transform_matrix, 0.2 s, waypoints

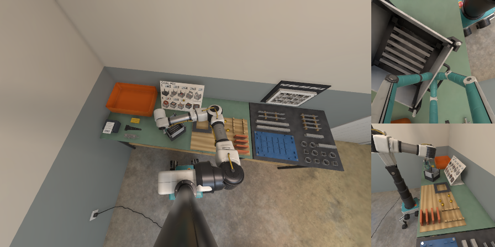R 428 152 920, -1 2 -100, -54 84 2, 0, tips 0 -7 198, 4 3 199, -4 3 199. Base. Camera 37 -7 1974, 39 -2 -92, -7 -100 0
matrix: -0.840 -0.542 -0.008 0.428 -0.542 0.840 0.018 0.152 -0.003 0.019 -1.000 0.920; gripper: 0.000; thumb: 0.000 -0.007 0.198; index: 0.004 0.003 0.199; middle: -0.004 0.003 0.199
base: 0.000 0.000 0.000

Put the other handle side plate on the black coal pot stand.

matrix: -0.840 -0.542 -0.008 0.428 -0.542 0.840 0.018 0.151 -0.003 0.019 -1.000 0.919; gripper: 0.022; thumb: 0.000 0.007 0.192; index: -0.015 -0.009 0.188; middle: 0.014 -0.009 0.188
